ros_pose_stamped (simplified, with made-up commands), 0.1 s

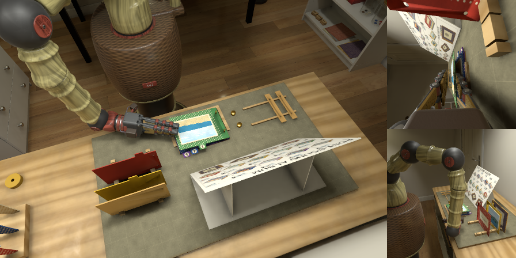R 468 40 57, 38 91 -14, 0 -16 -99, 22. Base. Camera 943 12 831, -51 11 -85, 28 96 -4
pose: {position: {x: 0.4682, y: 0.0396, z: 0.0569}, orientation: {x: -0.746, y: 0.127, z: -0.150, w: 0.637}}
gripper: {position: 0.0220}
base: {forward: 0.0000, left: 0.0000, turn_left: 0.000}

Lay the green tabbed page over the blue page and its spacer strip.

pose: {position: {x: 0.4688, y: 0.0182, z: 0.0584}, orientation: {x: -0.754, y: 0.123, z: -0.147, w: 0.628}}
base: {forward: 0.0000, left: -0.0001, turn_left: 0.000}
